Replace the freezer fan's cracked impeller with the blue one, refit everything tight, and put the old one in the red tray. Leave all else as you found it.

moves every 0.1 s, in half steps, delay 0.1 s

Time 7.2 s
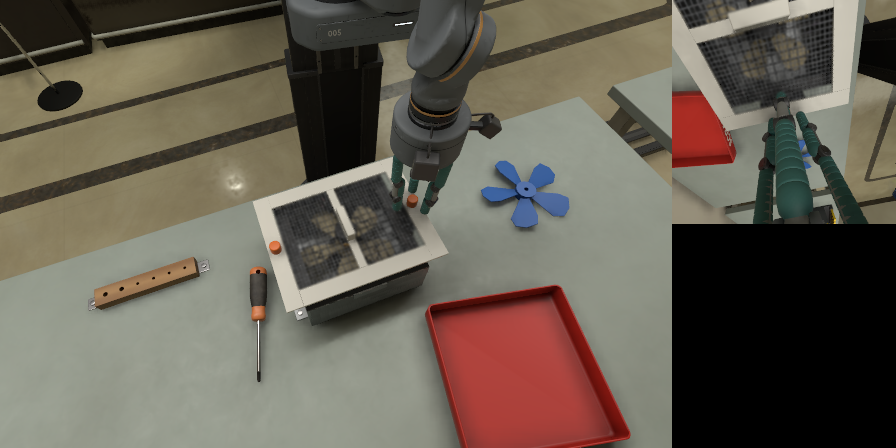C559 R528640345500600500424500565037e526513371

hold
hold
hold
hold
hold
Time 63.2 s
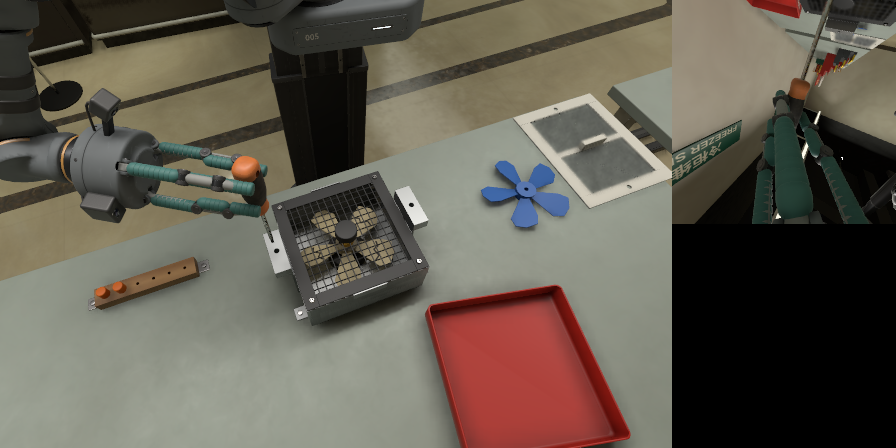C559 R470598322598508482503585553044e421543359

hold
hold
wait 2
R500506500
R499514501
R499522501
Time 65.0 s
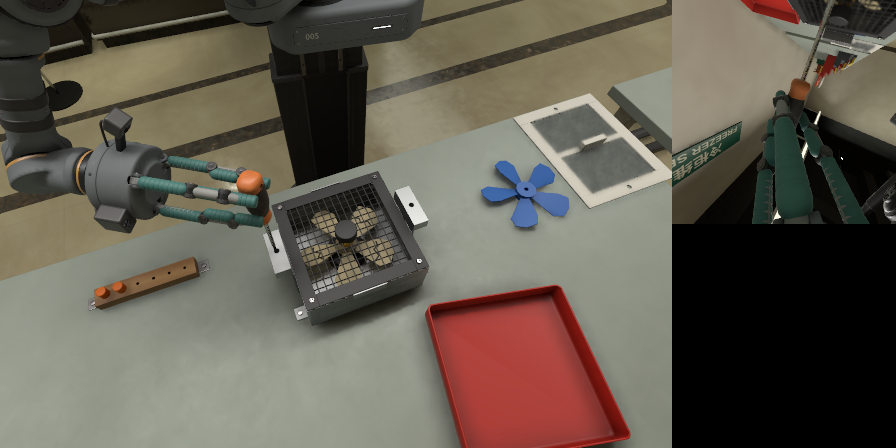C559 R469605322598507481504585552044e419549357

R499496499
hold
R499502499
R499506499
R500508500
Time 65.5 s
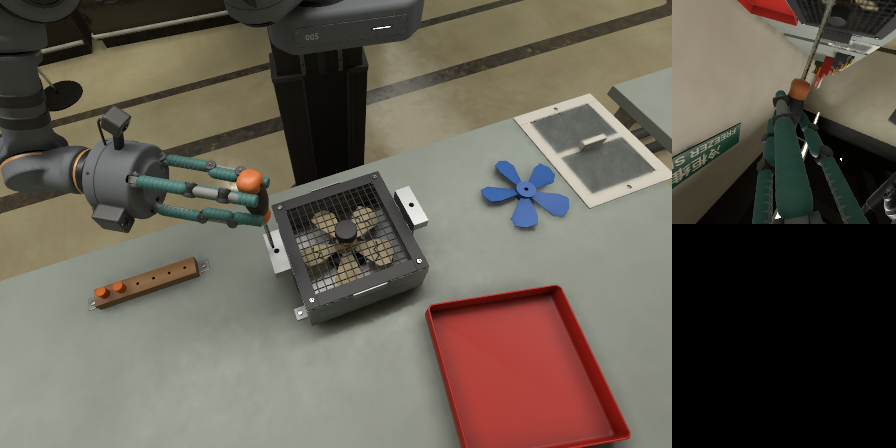C559 R469605322598509482502585553044e419549357

R501508501
hold
R500508500
hold
hold
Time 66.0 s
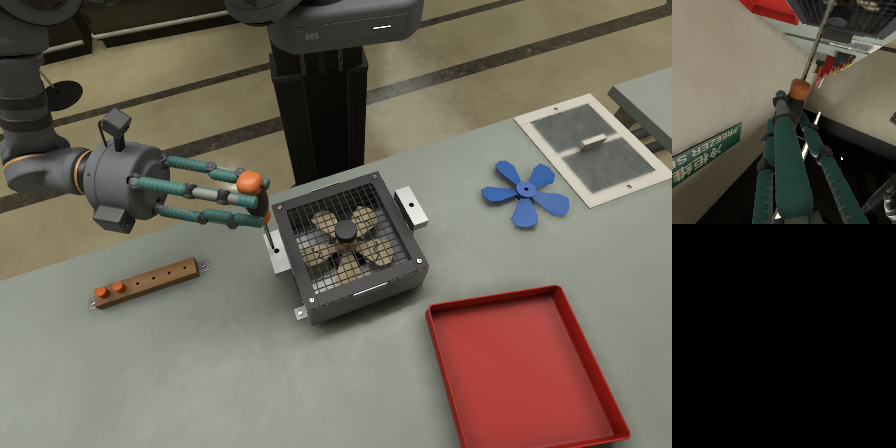C559 R469605321598508481503585553044e419549357

R500502503
R501496501
R501496499
R503496497
R504500498
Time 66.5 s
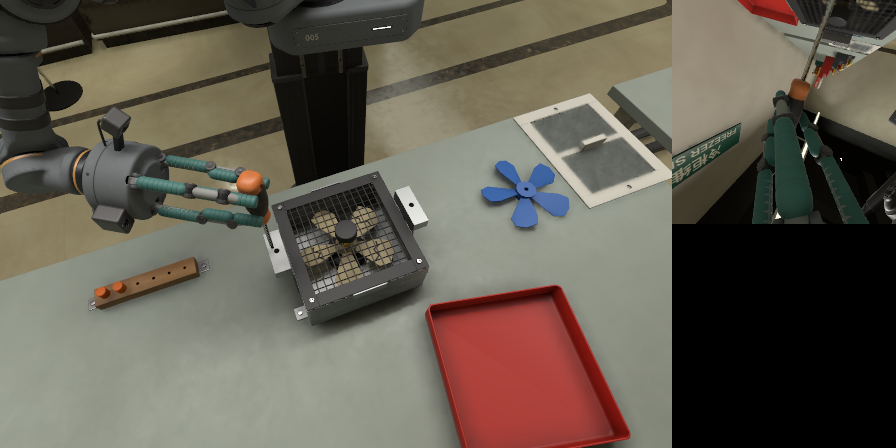C559 R469604321598509482502585553044e420548357

R503504497
R501508499
R500508500
R500508503
hold
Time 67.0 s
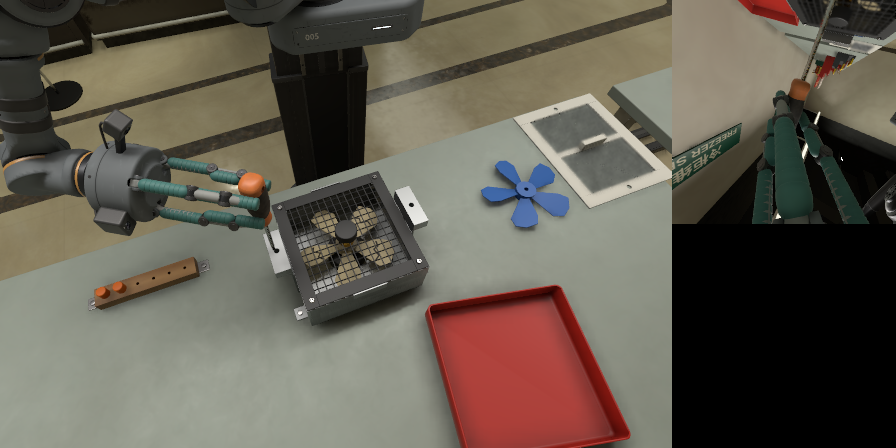C559 R469605321598508482503585553044e420549357

hold
R500502500
R500498503
R497496509
R496496513
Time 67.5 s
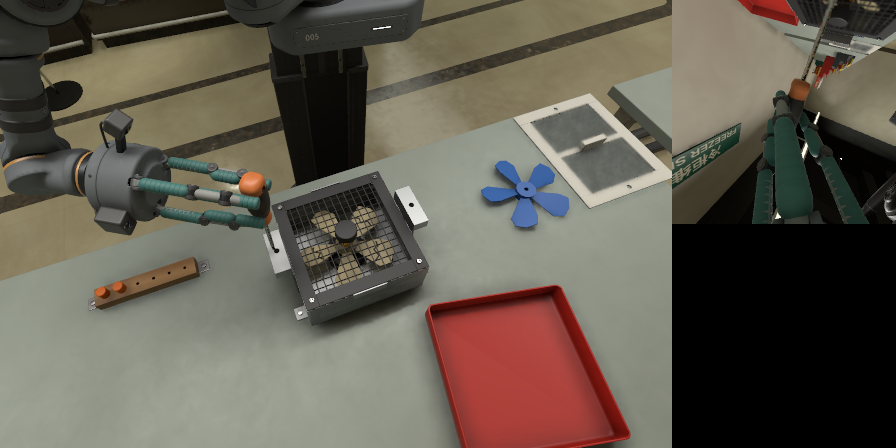C559 R469604322598509482502585553044e420548357

R496500510
R499504504
R500508500
R501508499
R500508500
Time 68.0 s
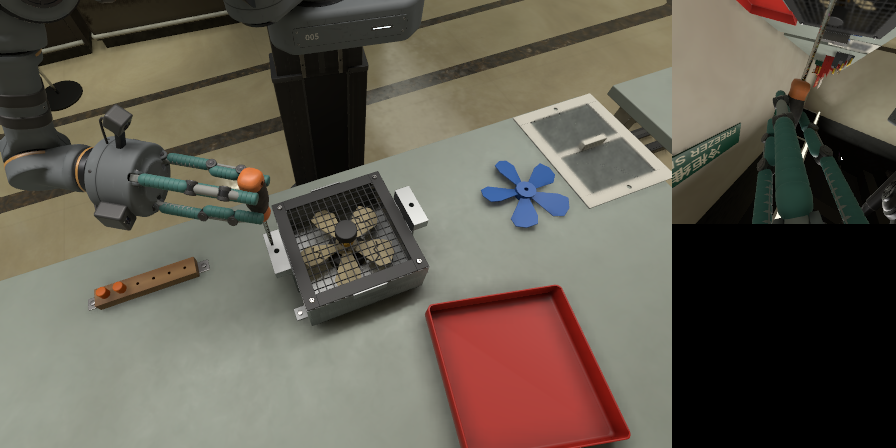C559 R469605323598508482503585553044e419548358

hold
hold
R500502500
R503496500
R506496497
R508496497
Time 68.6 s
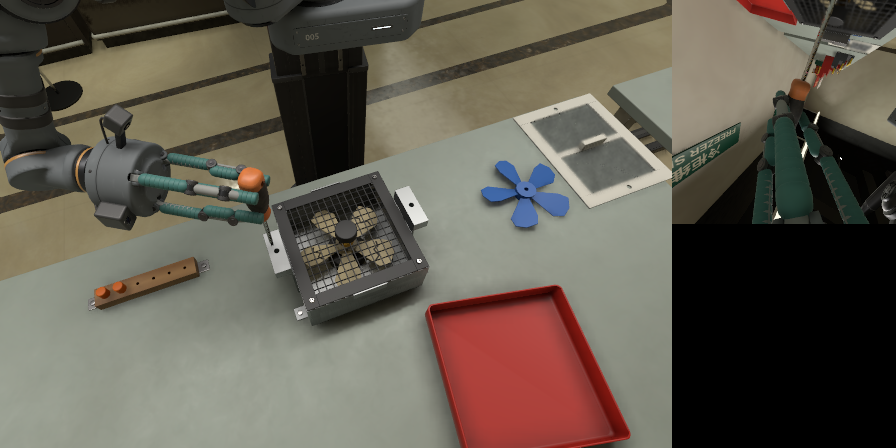C559 R469604323598509482502585553043e419548358

R506500497
R501504499
R500508500
R500510500
hold
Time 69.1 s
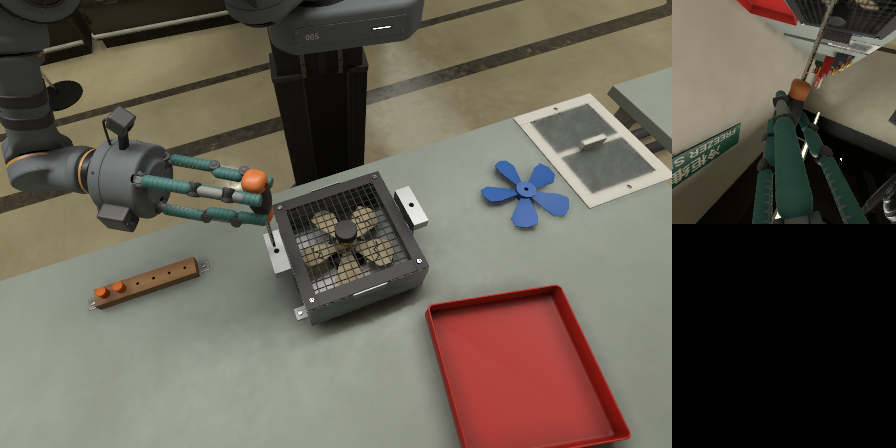C559 R470605322598508482503585553043e420548357

hold
R501502501
R501496501
R493496502
R484496502
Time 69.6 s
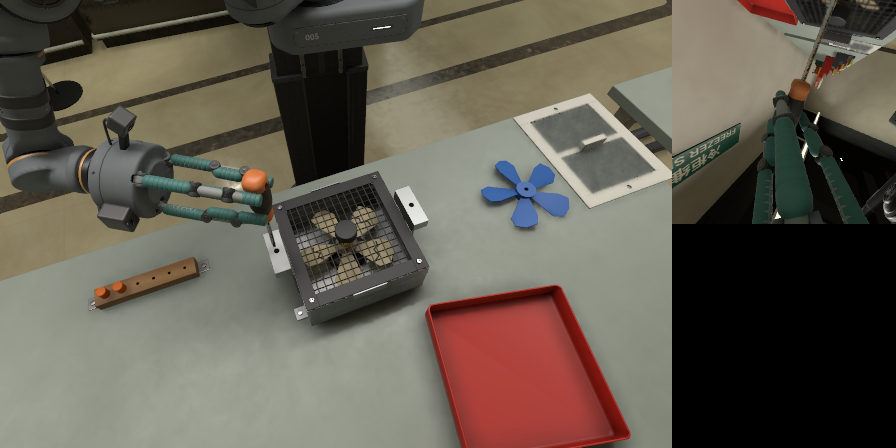C559 R470604322598509482502585553043e420548358

R487500502
R494504500
R500508500
R501508501
R501508501
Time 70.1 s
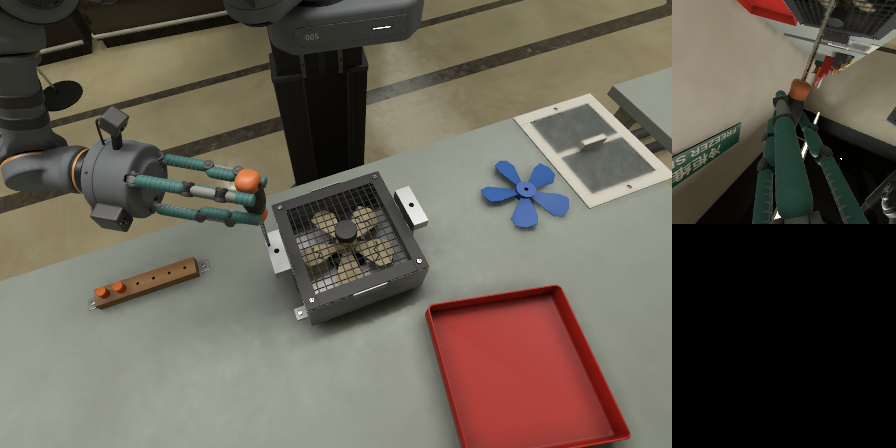C559 R468605322598508482503585553043e418549358

hold
hold
R500502500
R501496501
R507496504
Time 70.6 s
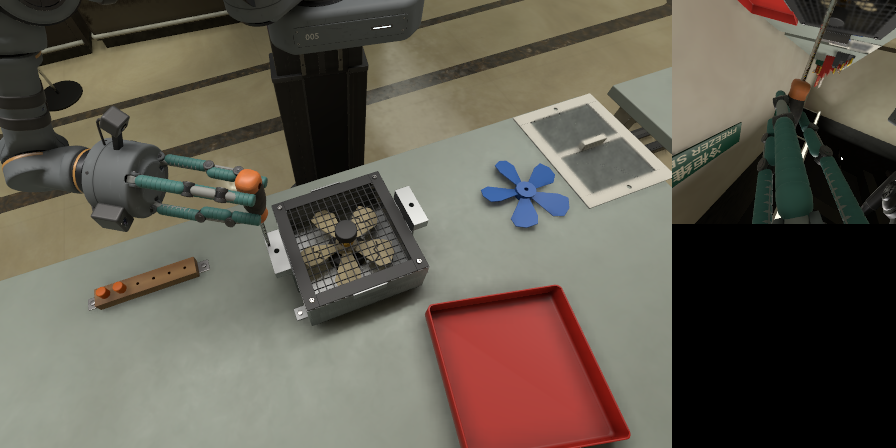C559 R468605322598508482502585553043e419549358

R511496505
R510500504
R504504501
R500508500
R499508499
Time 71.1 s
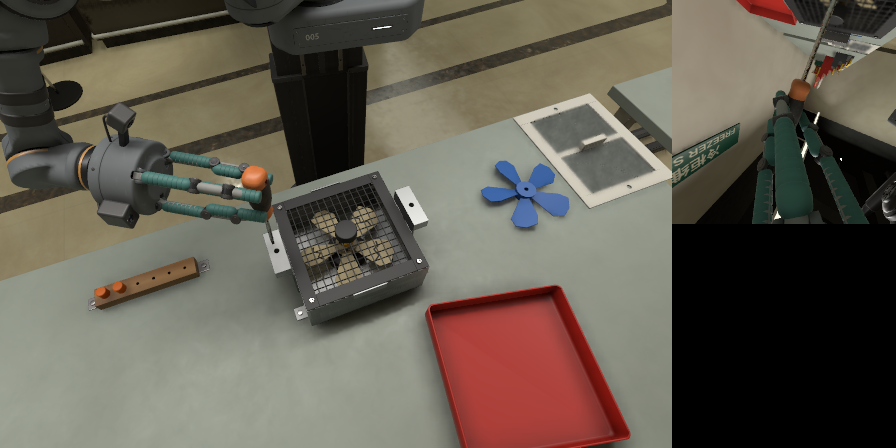C559 R470605323598509482502585553043e419548358

R500508500
hold
hold
R500502500
R500496500
R503494494
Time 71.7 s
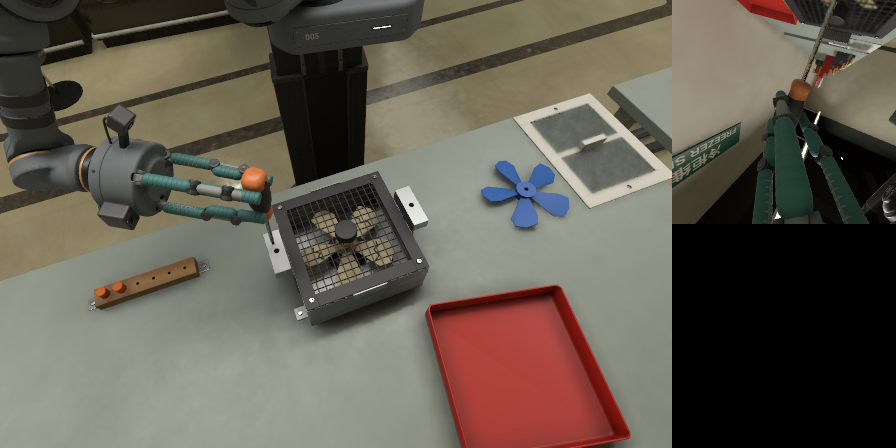C559 R470605323598508482503585553043e419548358

R505496489
R504500490
R501504496
R500508500
R499510501
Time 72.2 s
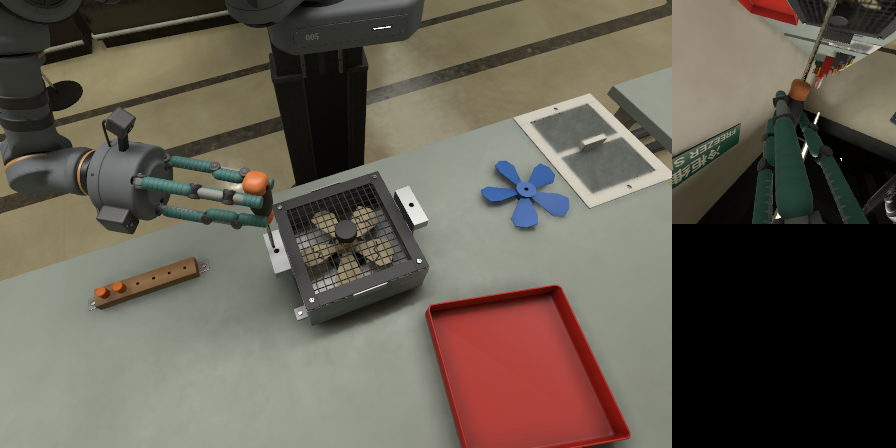C559 R471605321598509482502585553043e420548357

hold
hold
hold
R501502501
R499496501
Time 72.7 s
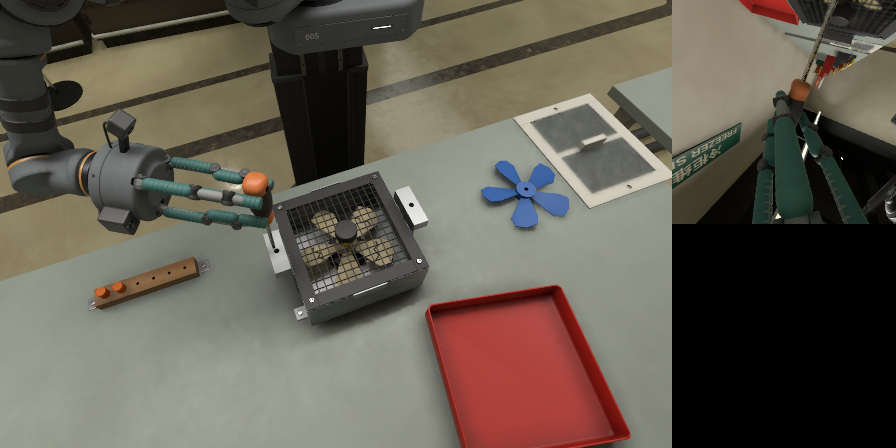C559 R470605321598508482503585553043e420549357

R492496500
R486496500
R489500500
R496504499
R500508497
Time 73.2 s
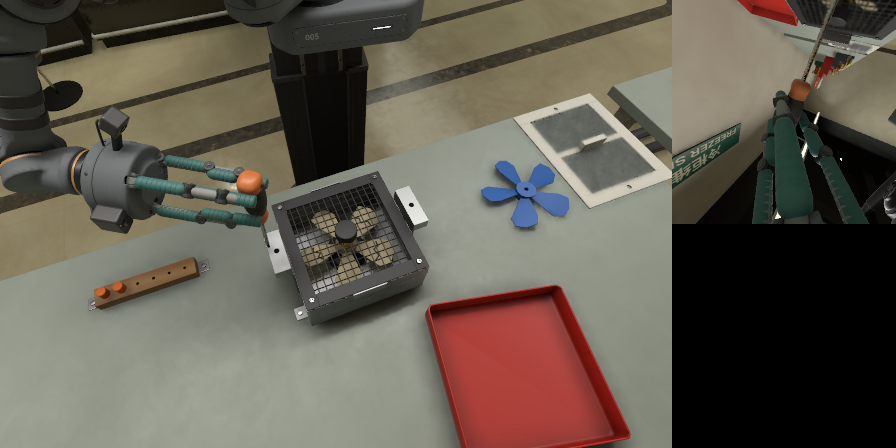C559 R468604321598509482502585553043e419549357

R500508500
hold
R500508500
R500508500
hold
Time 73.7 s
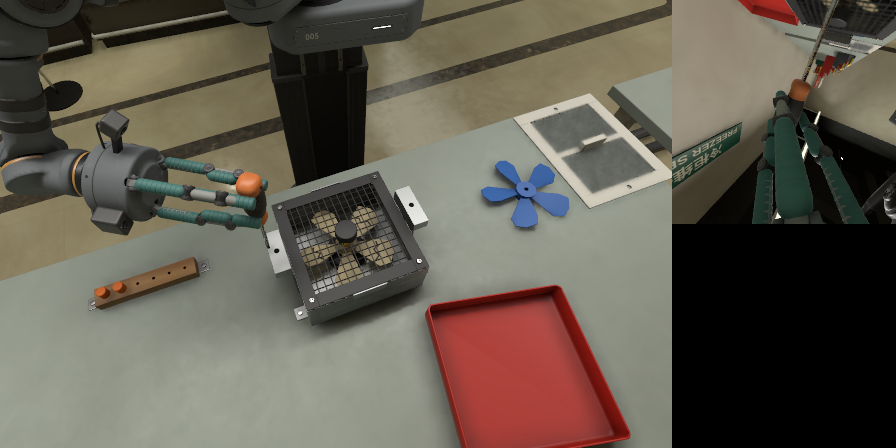C559 R468605321598508482503585553043e419550357

hold
R500502500
R500496500
R501496499
R503496497
R503500497
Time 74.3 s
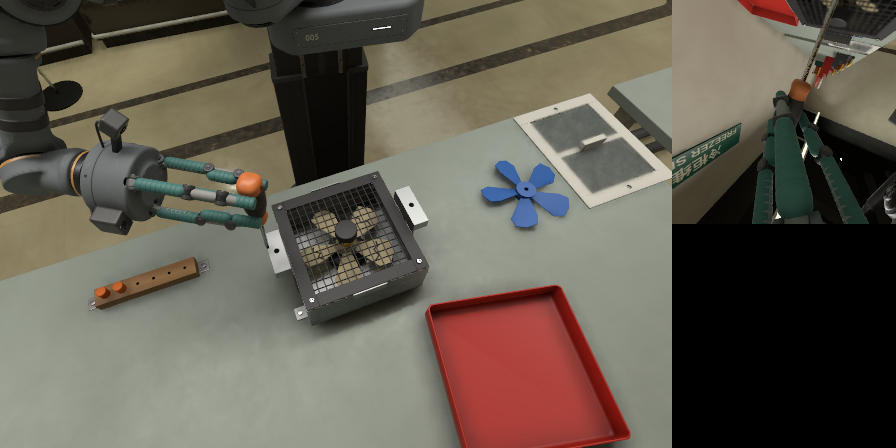C559 R469604321598509482502585553043e419549357

R501504499
R500508500
R500508500
R500508500
R500508500
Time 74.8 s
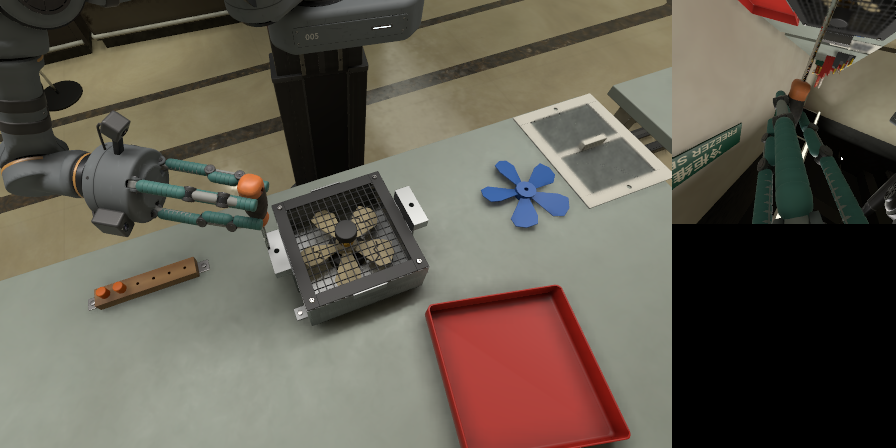C559 R469605321598508482503585553043e419550357

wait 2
R499502501
R500496503
R504496507
R509496514
R507500513
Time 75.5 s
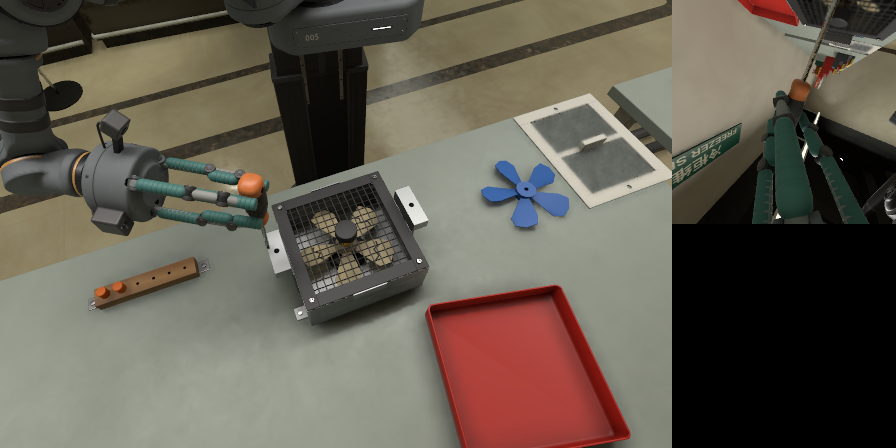C559 R469604321598509482502585553043e420548357

R502504504
R500508500
R500508500
R501508501
hold
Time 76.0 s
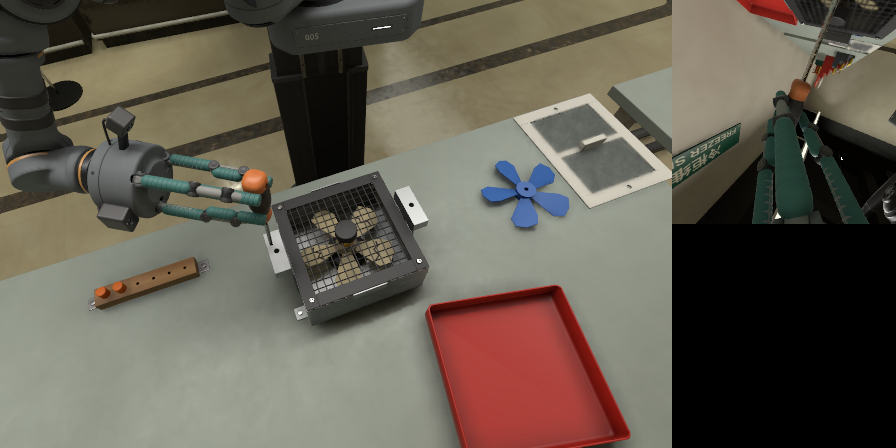C559 R470605323598508482503585553043e419548357

hold
R500502500
R499496501
R493494499
R489496495
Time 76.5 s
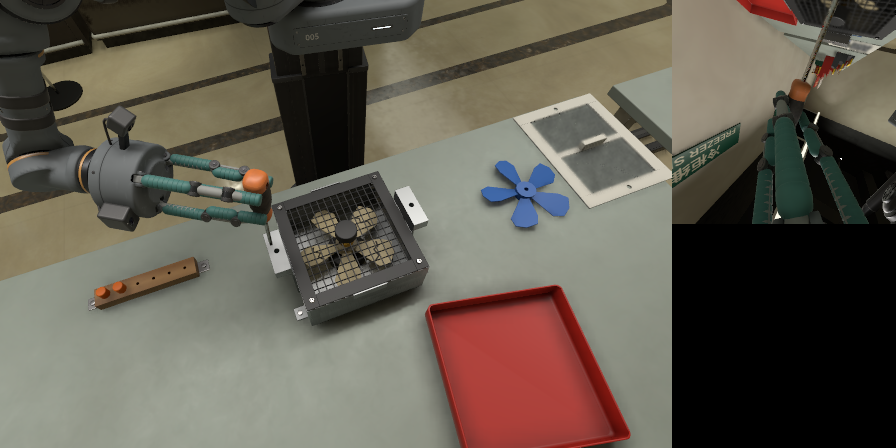C559 R470604322598509482502585553043e419548358

R490500496
R496504499
R500508500
R500510500
hold
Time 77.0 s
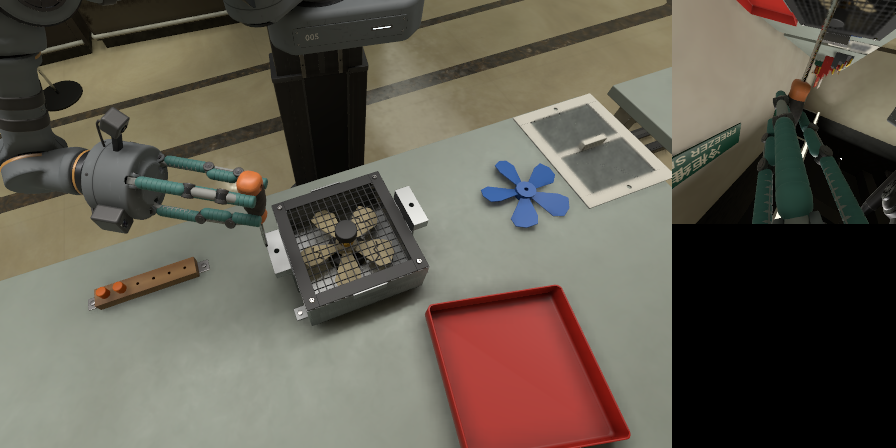C559 R468605322598508482503585553043e419549358

hold
hold
R500502500
R501496501
R500494503
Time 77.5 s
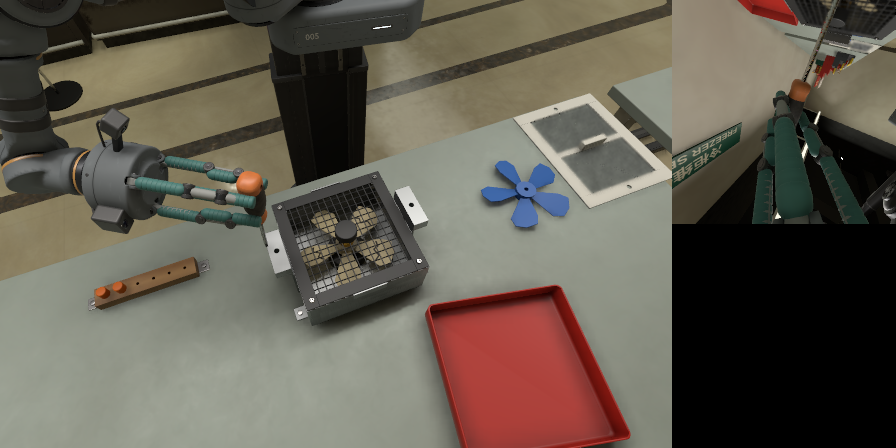C559 R468605322598508482503585553043e419549358

R499496507
R499500507
R500504503
R500508500
R501510499
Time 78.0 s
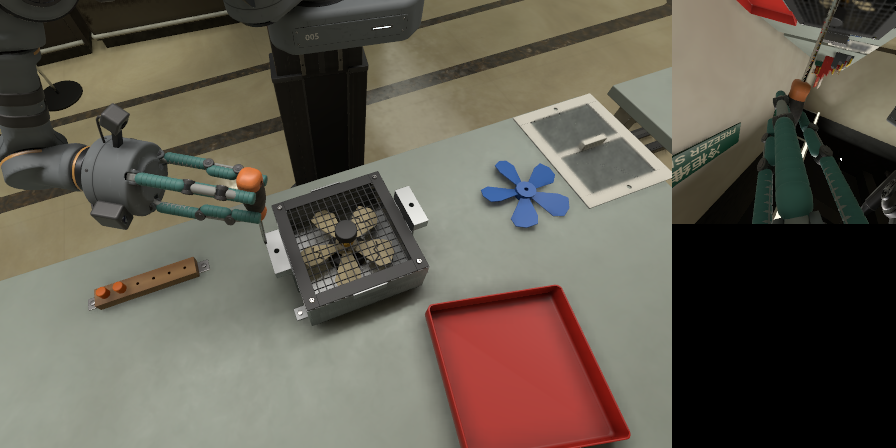C559 R468605323598509482502585553043e418549358

R500508500
hold
hold
R500502500
R501496501
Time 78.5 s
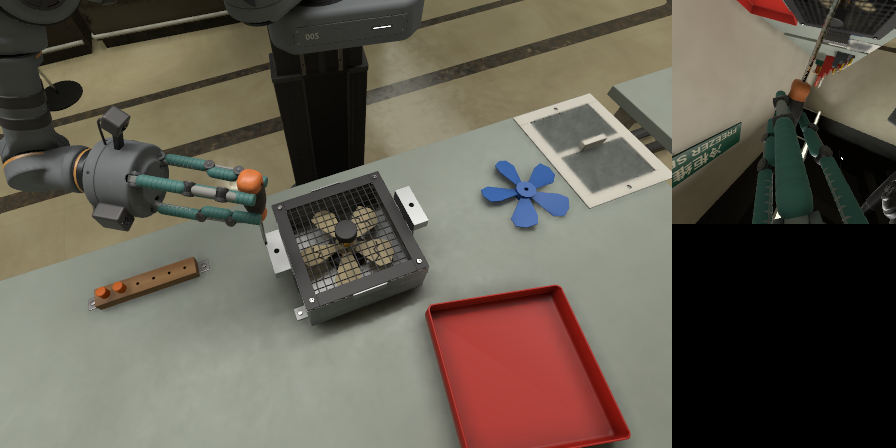C559 R468605323598508482503585553043e418549358

R507496496
R512496490
R511500491
R506504494
R500508500
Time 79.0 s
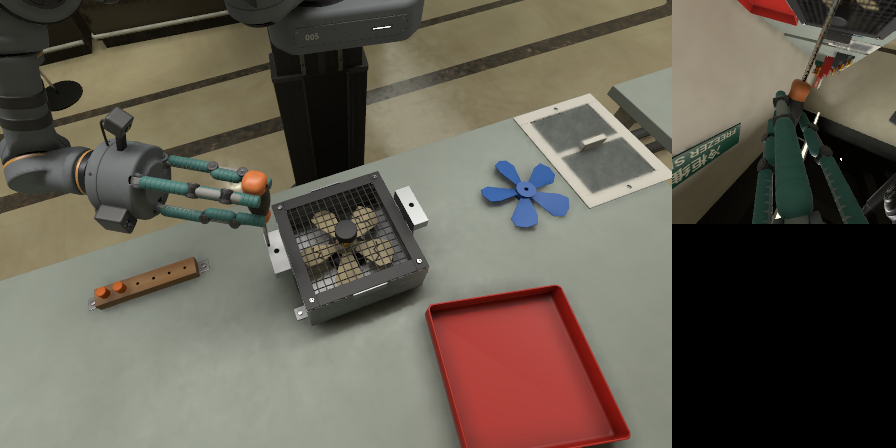C559 R470605321598509482502585553043e420549357

R499508501
R499508501
hold
hold
R501502501
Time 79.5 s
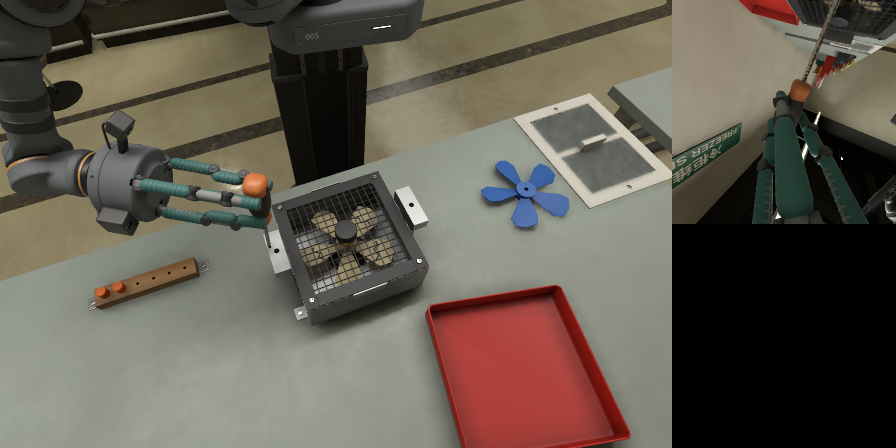C559 R470605321598508481503585553043e420549357

R500496503
R497494509
R496496516
R496500513
R499504504
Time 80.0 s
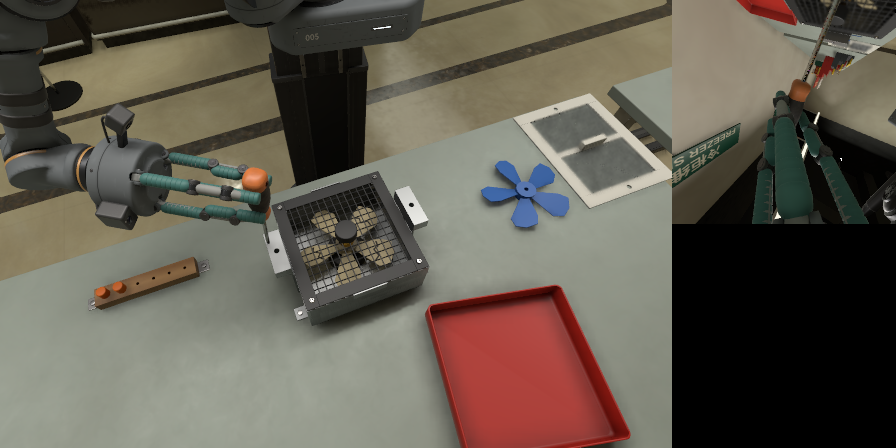C559 R469604323598509482502585553043e419548358

R500508500
R501510499
R500508500
hold
hold
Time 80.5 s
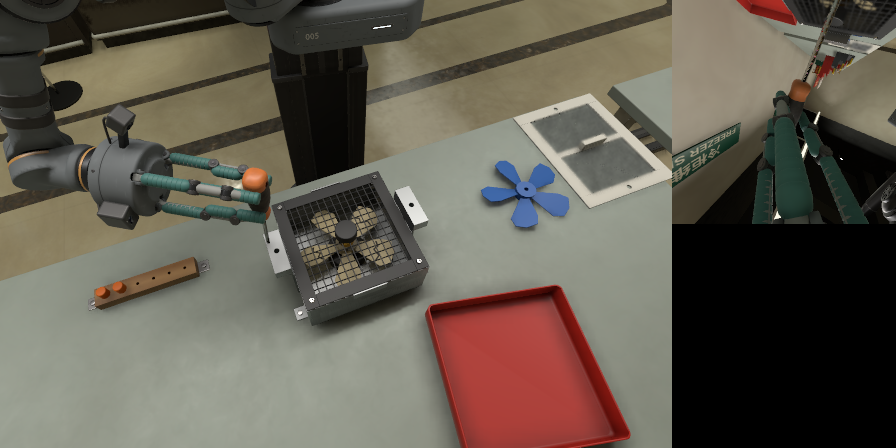C559 R470605323598508482503585553043e419549358

R500502500
R500496500
R504494493
R508496488
R508502491
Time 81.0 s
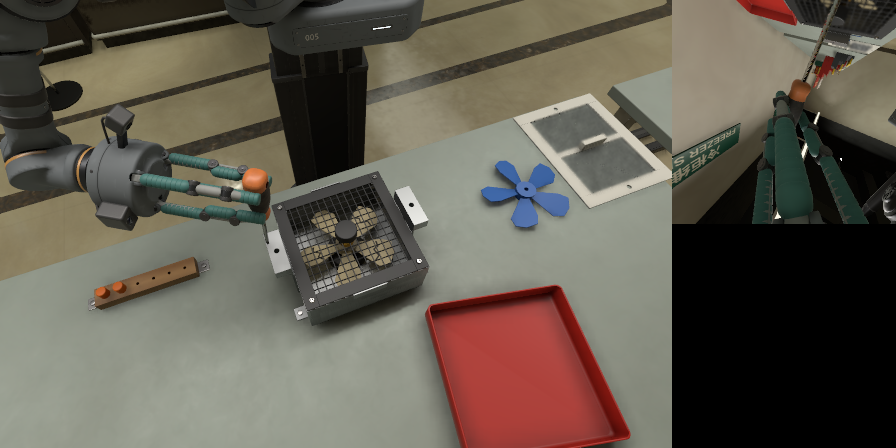C559 R470604322598509482502585553043e420548357

R503504497
R500508500
R499508501
R500508500
R500508500
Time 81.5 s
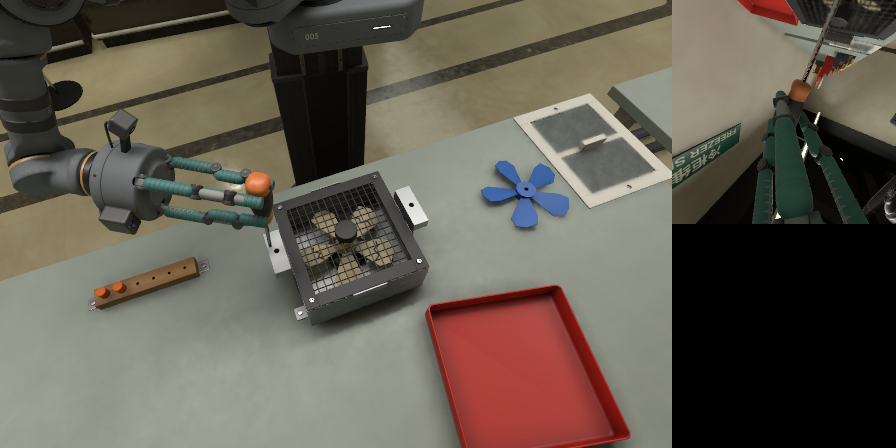C559 R471605321598508482503585553043e420549357

hold
hold
R501502501
R500496503
R494496503
R489496506
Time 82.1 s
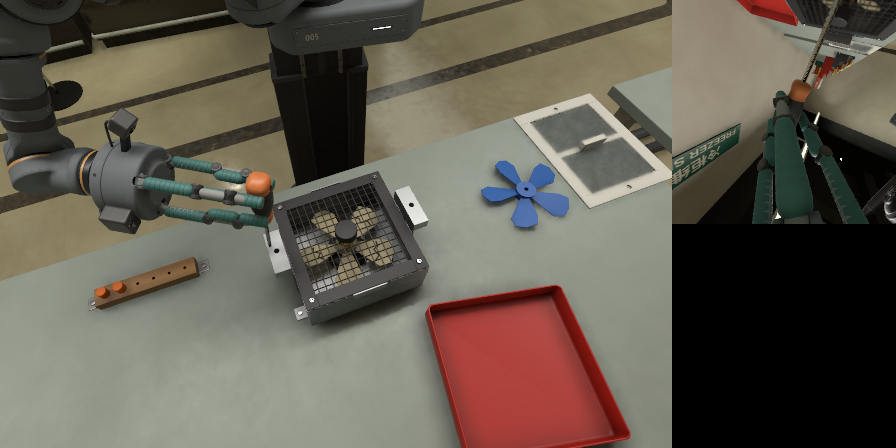C559 R470605322598509482502585553042e420548357

R492500506
R497504500
R501508499
R501508499
R500508503
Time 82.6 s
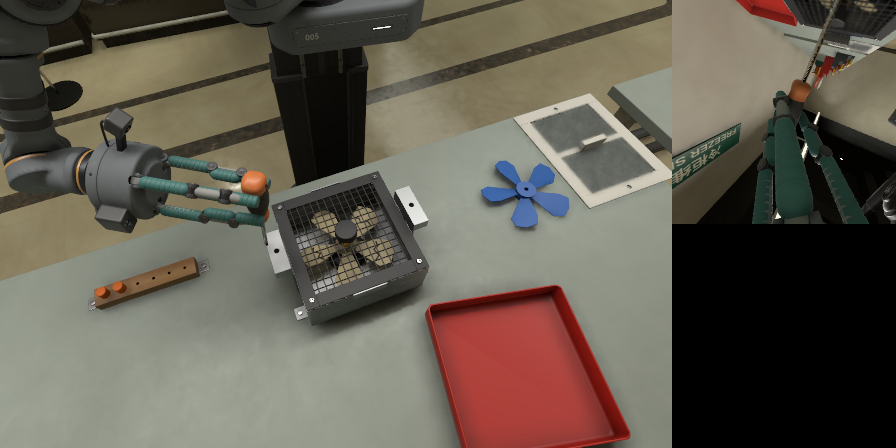C559 R469605322598509482502585553043e419549357

hold
hold
hold
R501502501
R500496503
R503496506
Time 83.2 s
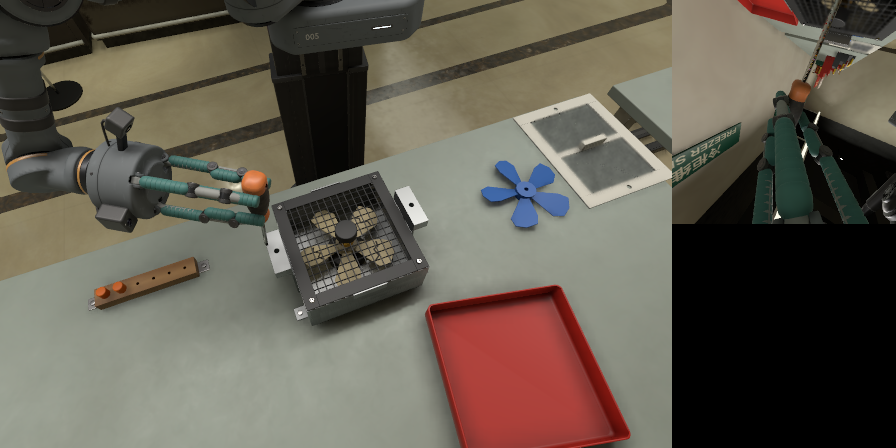C559 R469605322598509482502585553043e419548358

R503496508
R504500507
R501504501
R500508500
R500508500
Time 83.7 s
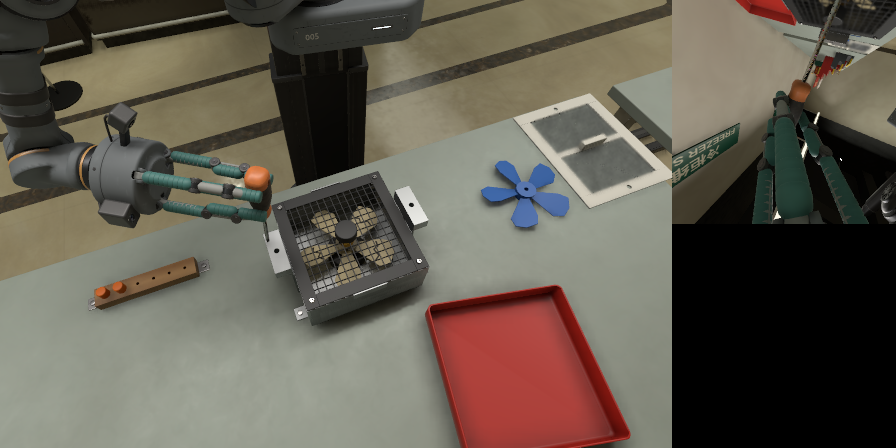C559 R470605323598509482502585553043e419548358

hold
R501508501
hold
hold
R499502501
R499496501
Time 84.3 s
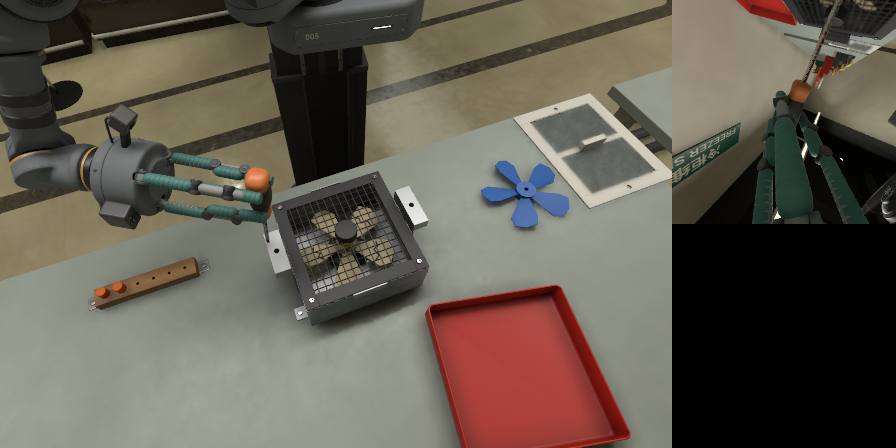C559 R470605323598508482503585553042e419548358

R491496497
R486496495
R487500496
R494504497
R500508500
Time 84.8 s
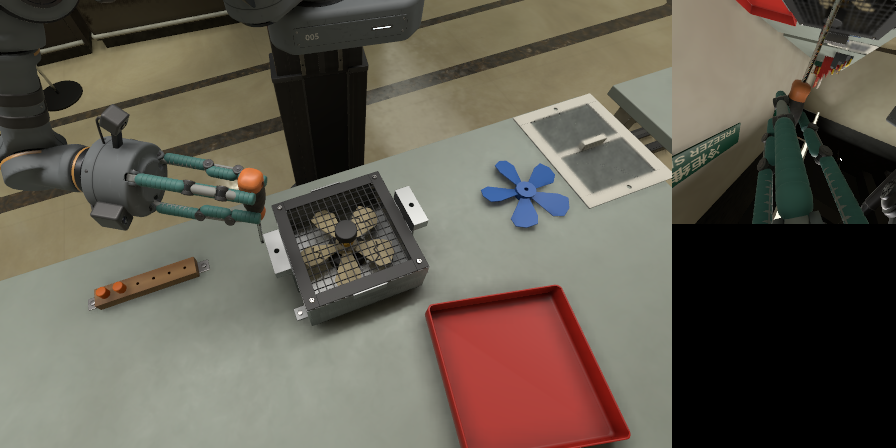C559 R468605323598509482502585553042e418549358

R501508501
R500506500
hold
R500500500
hold
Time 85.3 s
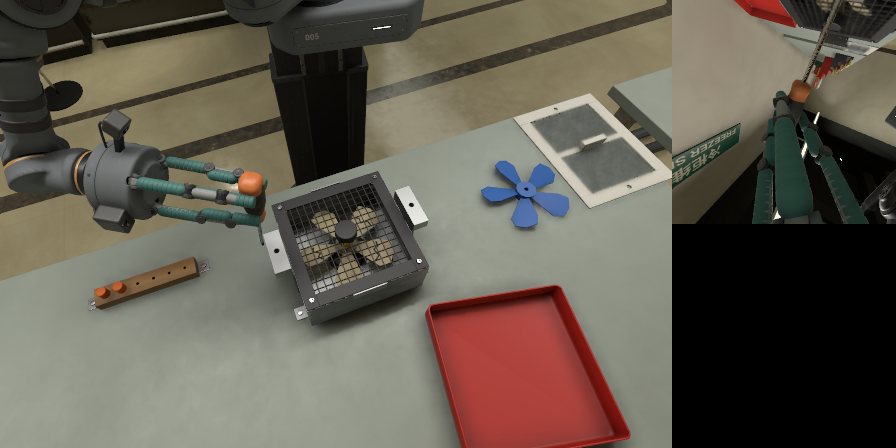C559 R468606323598509482502585553042e418550358

R500500500
R500506500
R500512500
R500514500
R500514500
hold
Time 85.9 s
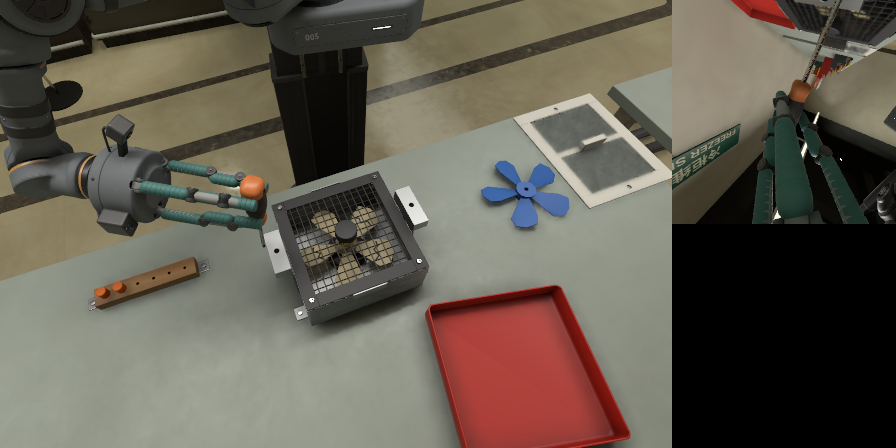C559 R468609323598509482502585553042e418552357

hold
hold
R500510500
R500520500
R500536500
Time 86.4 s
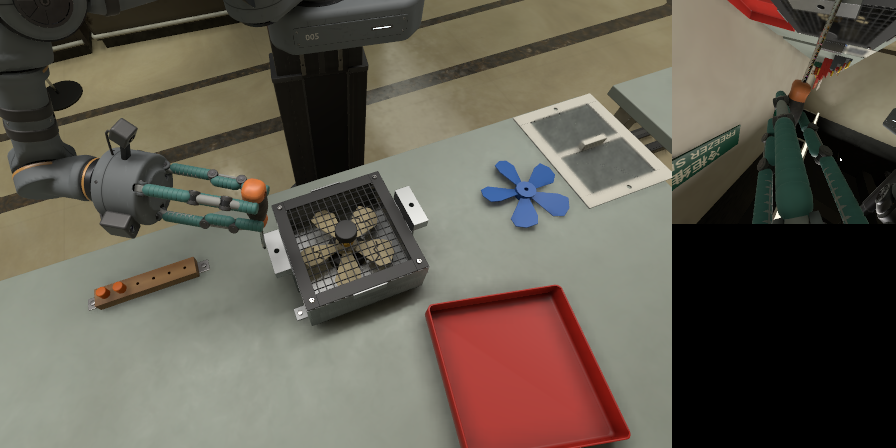C559 R468611323598509482502585553042e417554357

R500550500
R500558500
R503560500
R504552501
R506538503
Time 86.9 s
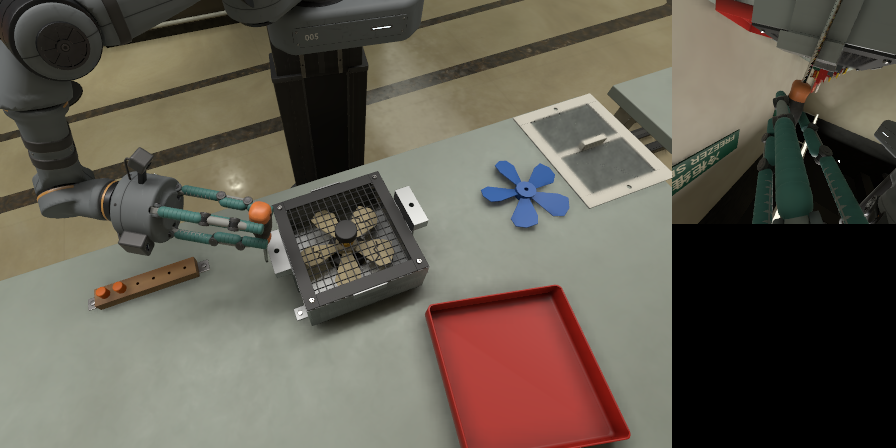C559 R467626322598509482502585552042e415567356

R509524503
R509512503
hold
R511502503
hold
hold
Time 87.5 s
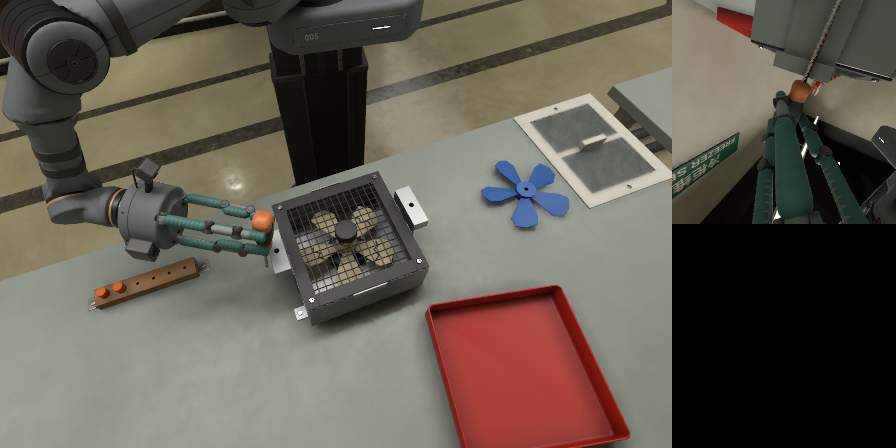C559 R466629322598510481501585552042e415570356

R511500503501498496537
hold
R507500501
hold
hold
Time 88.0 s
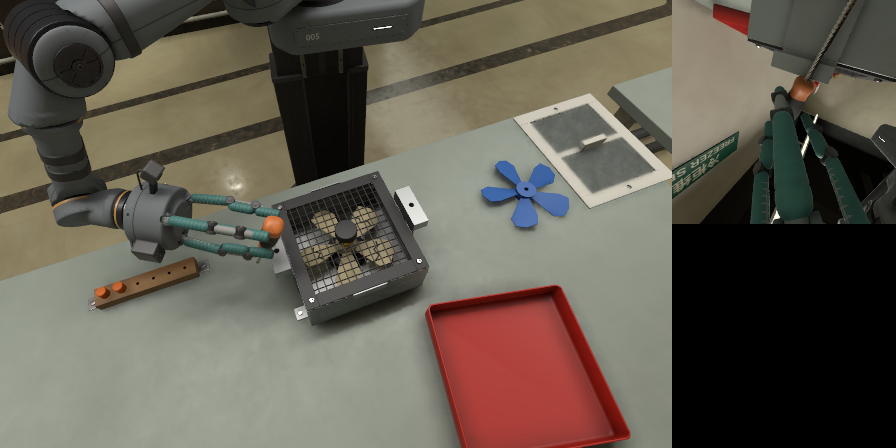C559 R468629323598508482502585553066e416571355

hold
hold
hold
hold
hold
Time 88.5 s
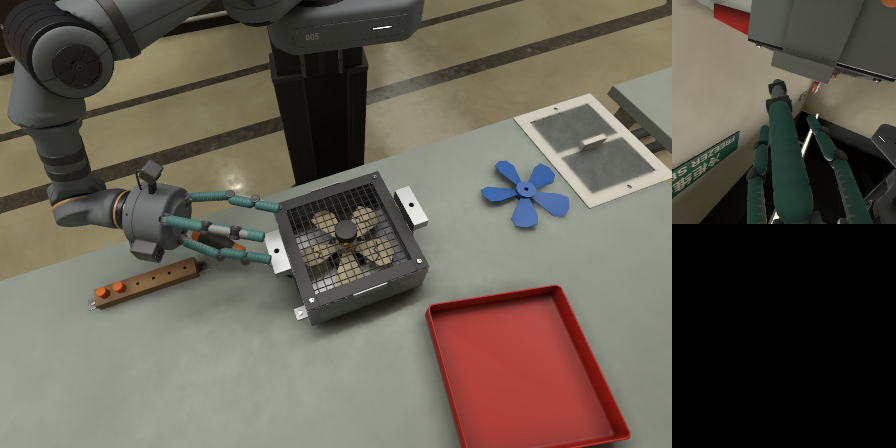C559 R468629323598508482502585553080e415571355

hold
R501500499501500501500
R503502497500500508500
R504502496500500514500
R507502493502500527500
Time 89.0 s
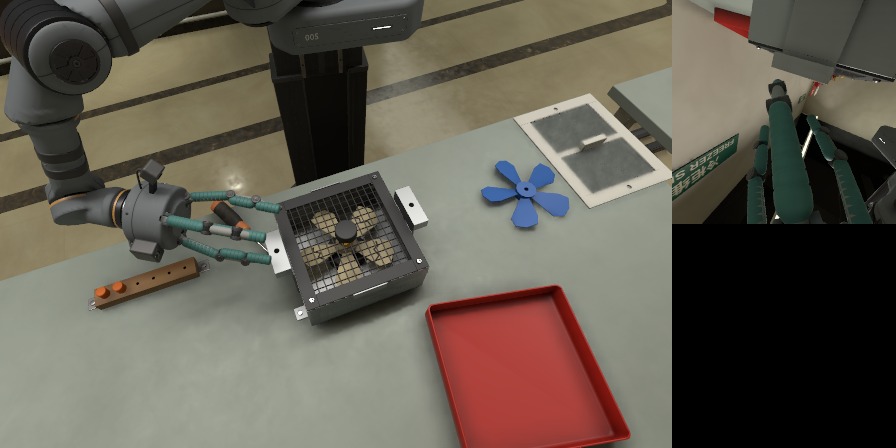C559 R468629322597514482498585553079e416567355

R508504491502500538500
R508504494505500544500
R506504497507498545500
R501502499508498546500
R500502497508500546500
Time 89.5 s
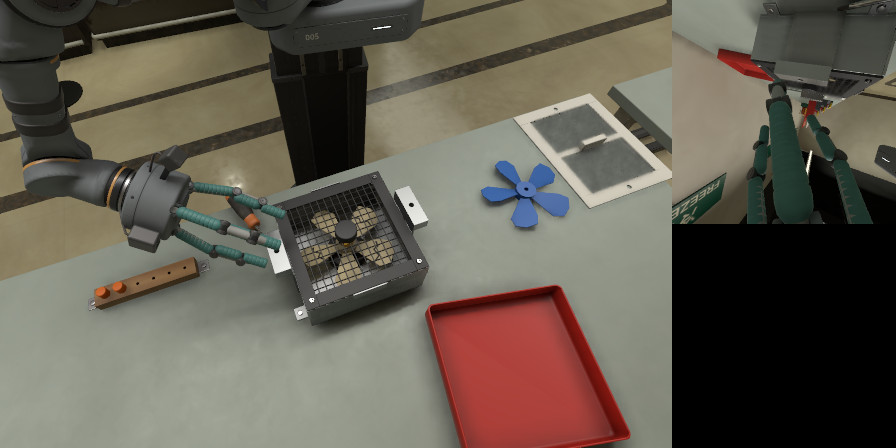C559 R470630321585550484466575557079e428542355

R500502500508500546500
R500502500508498546500
R500502500510498548500
R500502500510498548500
R501502501508500546500
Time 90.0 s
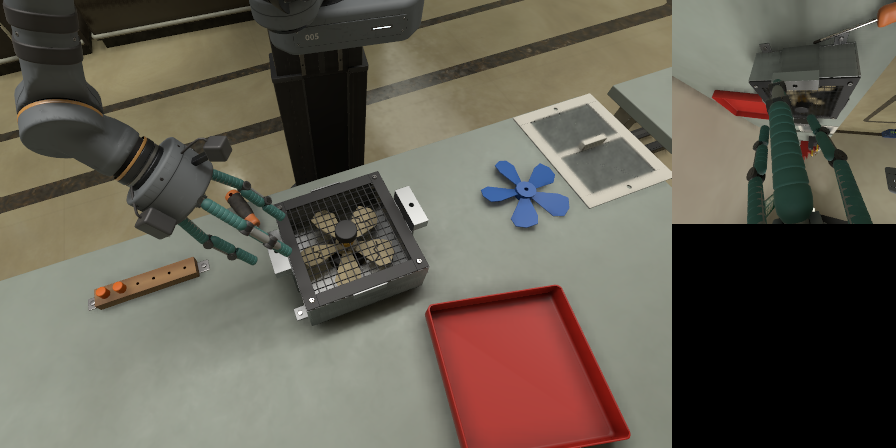C559 R470631321556583490439549562079e450523358

R500500503508500546500
R499500504511500546500
R499500507511498546500
R500500508510498545500
R500498508507500542500
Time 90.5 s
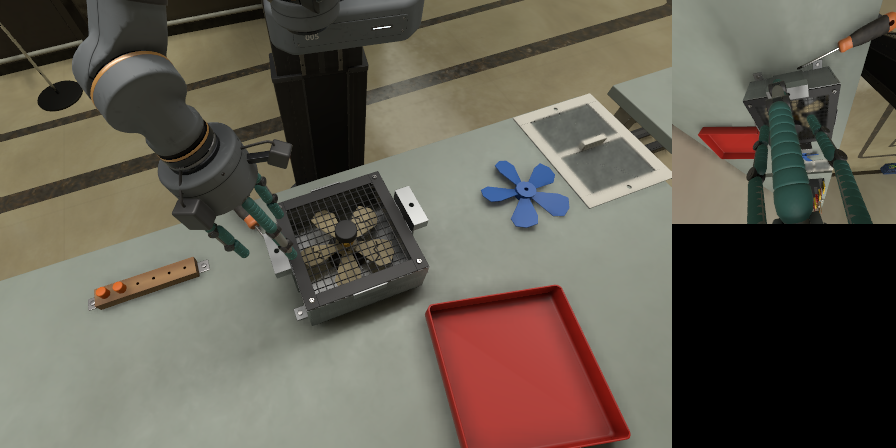C559 R470631322517599497425515565079e472514361

R500498506506500531500
R499498504505500521500
R497500503503500511500
hold
hold
